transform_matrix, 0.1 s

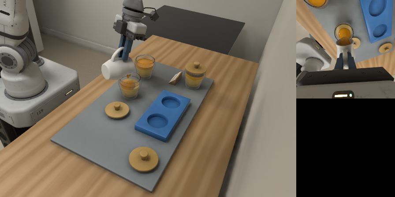R 440 143 1000, -9 -26 -96, 94 -34 0, 12. Camera 856 -452 1394, -36 69 -62, 86 50 6
matrix: 0.328 0.940 -0.092 0.440 0.903 -0.340 -0.263 0.143 -0.279 0.003 -0.960 1.000; gripper: 0.012

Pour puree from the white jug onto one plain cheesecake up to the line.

matrix: 0.325 0.940 -0.101 0.441 0.896 -0.340 -0.287 0.145 -0.304 0.002 -0.953 1.001; gripper: 0.000
